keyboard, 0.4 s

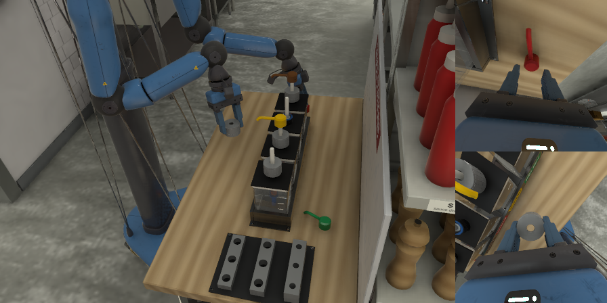R -62 716 958, 12 96 -23, -89 0 -46, 48. L 212 865 1290, 34 94 -7, 18 0 98, 46. Base. Camera 920, -7 65 76, 99 10 0

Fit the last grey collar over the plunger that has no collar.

R> d75 r53 w37 q17 x13
